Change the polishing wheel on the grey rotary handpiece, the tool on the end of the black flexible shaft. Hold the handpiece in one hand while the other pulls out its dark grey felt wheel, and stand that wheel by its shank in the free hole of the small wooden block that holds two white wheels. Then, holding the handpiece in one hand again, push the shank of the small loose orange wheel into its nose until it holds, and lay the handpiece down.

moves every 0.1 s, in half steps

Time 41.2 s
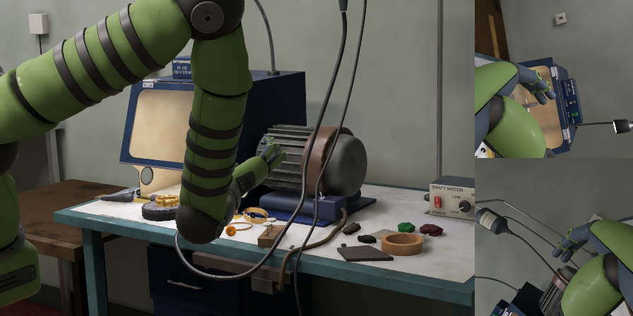C511 R494575618479485597597486519118t515472641i523610644m506610644e488505525 L402539707594483529524471407118t515527641i523390644m506390644e311463657

R498498499 L498498499
Rt508505502i500504499m500501500
Rt539529504i501518494m500510500
Rt568568490i502530487m499534495
Rt562601464i503543473m498543490
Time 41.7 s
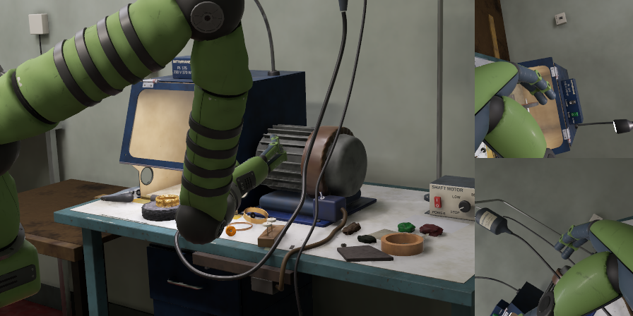C511 R494575618479485597597486519110t558502644i524629638m506626644e488505525 L402539707594483529524471407118t515527641i523390644m506390644e311463657

Rt516612445m498543481
Rt479582455m499527482
Rt478537479i501506493m500512489
Rt487511496i500498501m500502497
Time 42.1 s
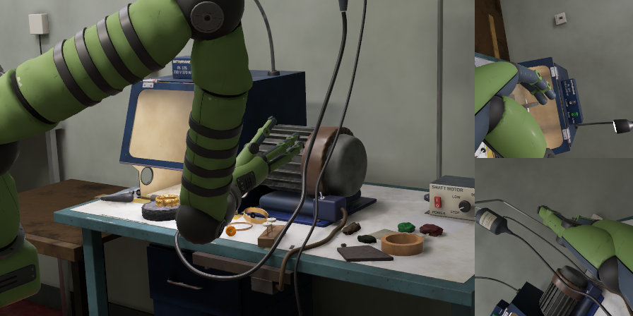C511 R494575618479485597597486519033t572616587i527660615m504670623e488505525 L402539707594483529524471407118t515527641i523390644m506390644e311463657

Rt498501500i498475515m500485510
Rt500498502i496443518m500453519
Rt505495504i497435504m500433509
Rt503496503i498450491m500441497
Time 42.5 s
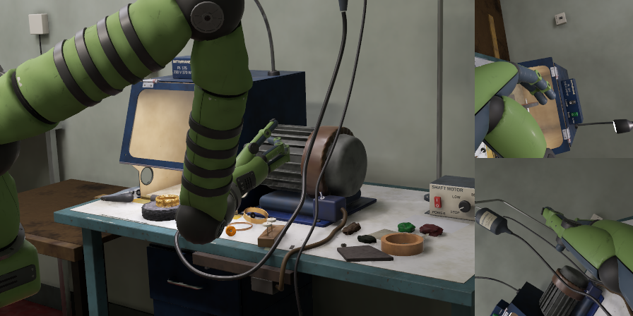C511 R494575618479485597597486519000t571616588i523616633m504635640e488505525 L402539707594483529524471407118t515527641i523390644m506390644e311463657

Rt502497502m500463489
hold
Ri500498499
Lm500501500
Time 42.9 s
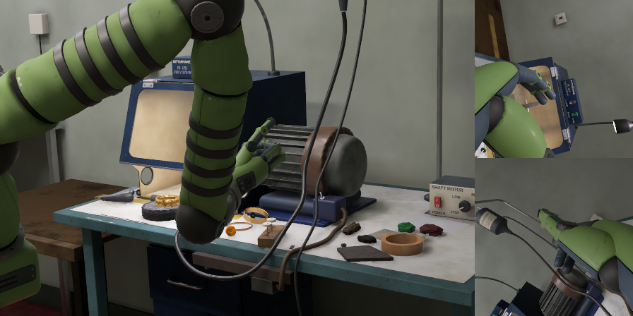C511 R494575618479485597597486519000t574612591i522580622m504584630e488505525 L402539707594483529524471407118t515527641i523390644m506390644e311463657

R492500519491498503500 L503508502507506505500t500495502i500506500m500506500
R483504546477494508500 L513522506516514511500t500489502i500512500m500512500
R475506575465492515500 L521536512526522518500t500489502i500512500m500512500
R471508592459490518500 L527546514532526524500t500492503i500512500m500512500
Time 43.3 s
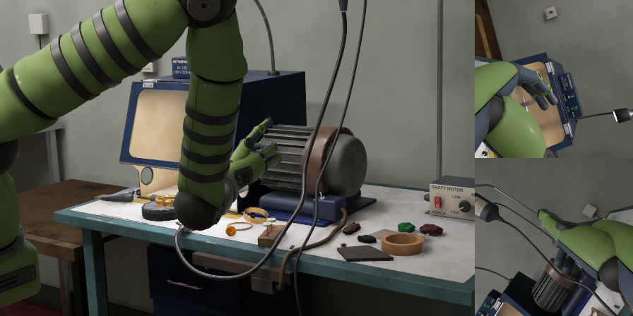C511 R492577626476495597597493523000t574612591i522580622m504584630e486501528 L405543708597487521518481404099t515517643i523402644m506402644e313465660

R470510596456490518500 L531548514535528527500t500490500i500512500m500512500
R469510598454490517500 L531548514535528527500t500492499i500512500m500512500
R469510598453490519500 L531546514535528527500i500512500m500512500
R471510599453490519500 L533546513533528526500t500495500i500512500m500512500
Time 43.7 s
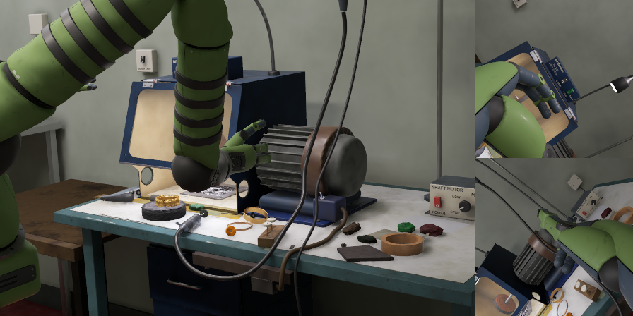C511 R488580640471513595596507528000t574612591i522580622m504584630e480490536 L410550709600497506506499400079t515510646i523416644m506416644e318470667

R472510597453490519500 L533544513535528527500t500492499i500512500m500512500
R472510597454490517500 L534544511535528527500t500491500i500505500m500505500
R471510599453490519500 L533544513536528525500t500493501i500504500m500504500
R471510599453488519500 L534544511535528524500t500490501m500502500
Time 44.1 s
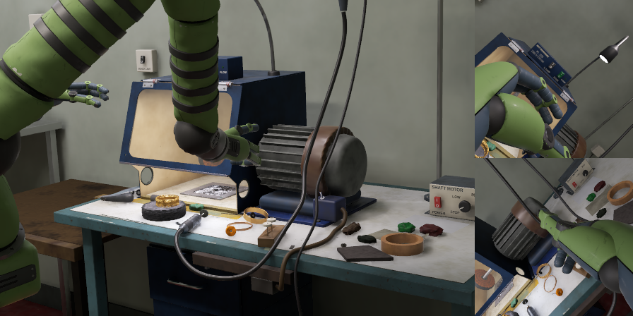C511 R482584657462534586592527530000t574612591i522580622m504584630e474484545 L417559710599514490487520403058t515500645i523427644m506427644e322475672

R471510602453488519500 L535546512533528526500t500490501i500502500
R472510600454488517500 L536544511533528526500t500498500i500503499m500502499
R471512602454490517500 L536544511535528527500t500489502i499509498m500505499e538522512
R471512602454490517500 L536544511535528527500t500499500i500501500m501500500
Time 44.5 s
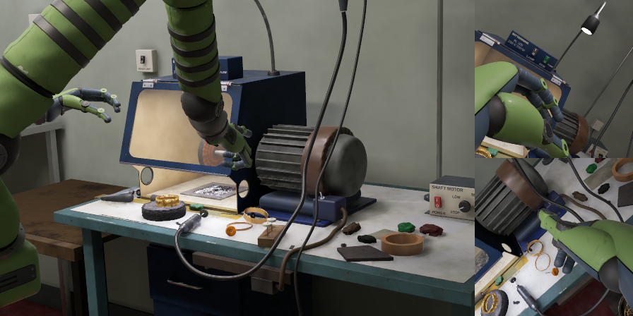C511 R478587672452550572586544526000t574612591i522580622m504584630e470481557 L422567712593530479469534411042t515490647i523434643m506431643e327479675

R470512603454490517500 L538544509535528527500t500490501i500503500m500502500
R471512602453490519500 L538542509535526527500t500501499i501495501m500498501
R471512602453490519500 L538542509535526527500
R471514602454490517500 L538542509535526527500
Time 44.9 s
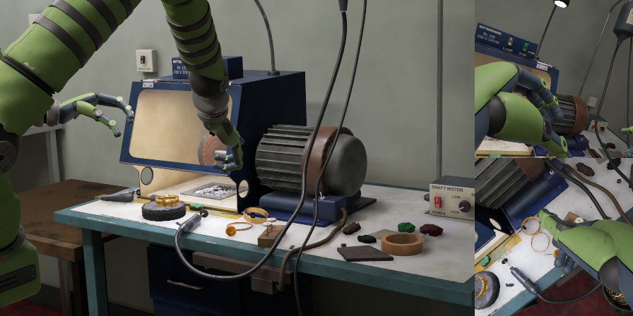C511 R473590688443560555579558518000t574612591i522580622m504584630e464483575 L428576713584548473451544425044t515489646i523429644m506429644e333482676

R475512582462490513500 L539544507535528527500m500499500
R484508552 L540544506536528525500
L540544506536528525500
R498498503497500501500 L540542506535528524500e553524498
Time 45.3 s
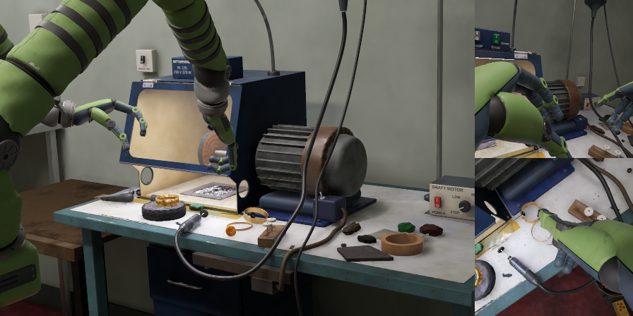C511 R470592696438564545576564513000t574612591i522580622m504584630e461488588 L434584715572564472434549443045t515489646i523429644m506429644e340485677

L541542504533528526500
L540544506535528527500
L541544504535528527500
L540544506535526527500
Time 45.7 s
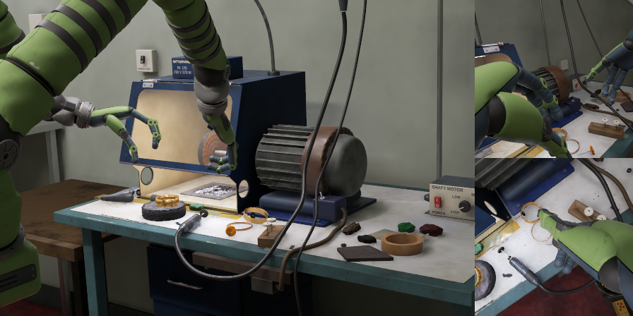C511 R470591696438564545576564513000t574612591i522580622m504584630e460488589 L439592716557578475420547464045t515489646i523429644m506429644e348489676

L541544504535528527500
L541546504535526527500
L541546504536528525500
L540546501536528525500
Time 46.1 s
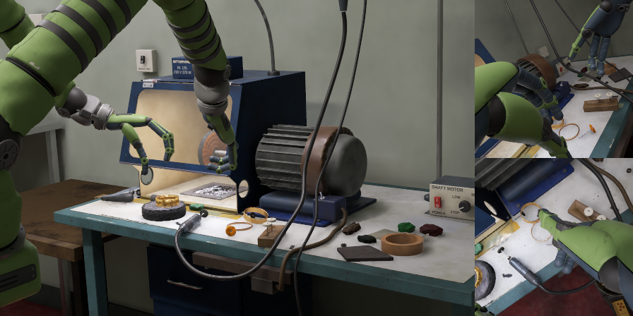C511 R470591696438564545576564513000t574612591i522580622m504584630e460488589 L445600717542589484409540485045t515489646i523429644m506429644e357493674

L540546501536528525500
L540546501535526527500
L540546501535526527500
L540548501535528527500
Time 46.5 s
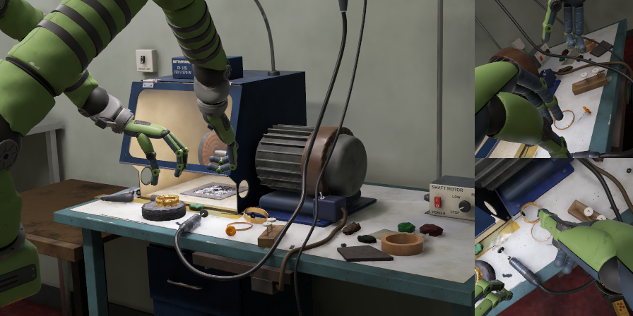C511 R470591696438564545576564513000t574612591i522580622m504584630e460488589 L451608718527596496404527506045t515489646i523429644m506429644e366498670

L540548501536528525500
L540548501535528524500
L540548501535528524500
L540550498535528527500
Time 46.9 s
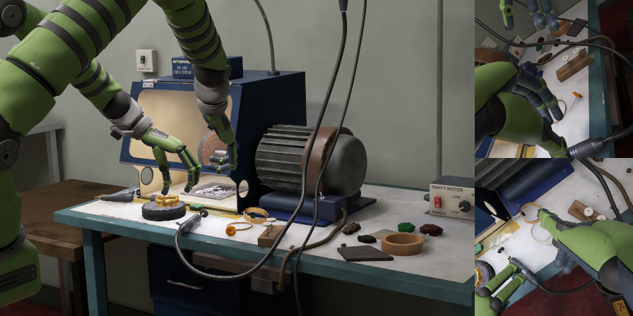C511 R470591696438564545576564513000t574612591i522580622m504584630e460488589 L457617720514598512404511525045t515489646i523429644m506429644e376506665

L532540500528522522500
L518524498520514514500
hold
L500500500
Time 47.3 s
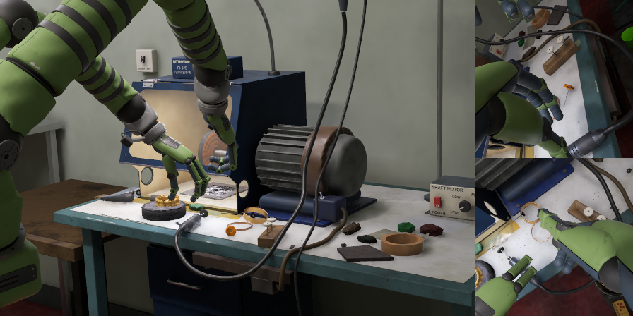C511 R470591696438564545576564513000t574612591i522580622m504584630e460488589 L460621720507597521406500533045t515489646i523429644m506429644e383511661

L498500499
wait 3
R496498499 L497498498
R494496498 L495496497
hold
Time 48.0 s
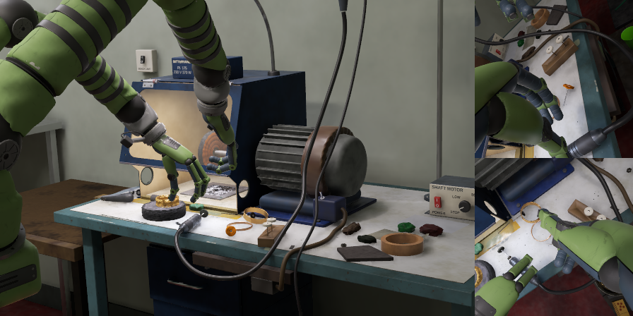C511 R470591696438564545576564513000t574612591i522580622m504584630e460488589 L460621720507597521406500533045t515489646i523429644m506429644e383511661

R497496498
hold
hold
L503524507t499500500i500501500m500501500
L507550515500498500500
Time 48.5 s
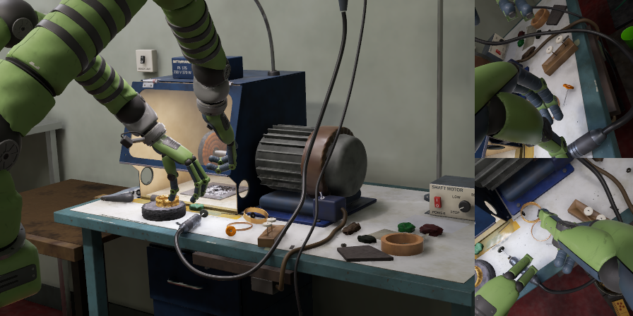C511 R470591696438564545576564513000t574612591i522580622m504584630e460488588 L460621720508597522406500533045t515489646i523429644m506429644e383511661

L509572518
L511574520
L509564516
L506552512t501500500
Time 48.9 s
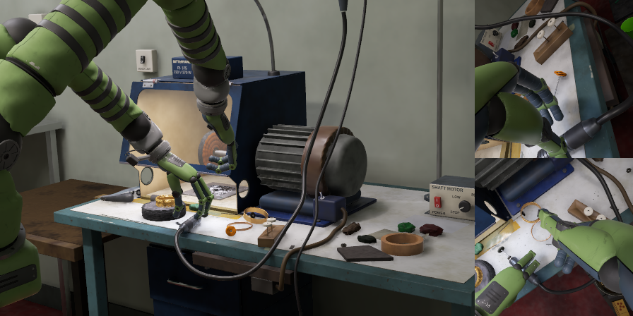C511 R470591696438564545576564513000t574612591i522580622m504584630e460488588 L462633723507597521405500532044t514489646i523430644m506430644e385522664

L503542509
L502536508
L499526504
hold
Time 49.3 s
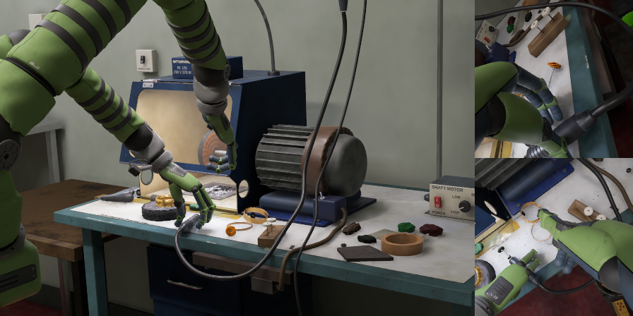C511 R470591696438564545576564513000t574612591i522580622m504584630e460488588 L463639725507597521405500532044t515489646i523430644m506430644e386528666

hold
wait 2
Lt500495500i500505500m500505500
hold
Lt500495500i500505500m500505500
